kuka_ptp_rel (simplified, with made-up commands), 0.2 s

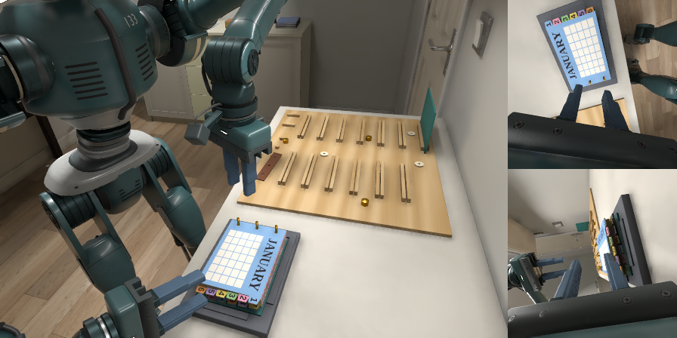R joints 79 56 -120 87 21 50 -51, 476 -160 83, 20 97 -13, 6 -15 -99, 37. L joints 115 11 -116 93 -64 69 152, 435 1 170, 0 -1 -100, -98 17 0, 32. Torso joints 422. Base. Camera 768 -346 521, -54 62 -56, 78 63 -6

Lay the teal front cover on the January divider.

R: PTP_REL {A1 3.32, A2 1.50, A3 -2.15, A4 -0.15, A5 -0.46, A6 1.97, A7 1.90}
R: GRIP(40.5)
L: PTP_REL {A1 0.80, A2 0.16, A3 0.66, A4 -0.29, A5 0.81, A6 1.05, A7 -0.37}
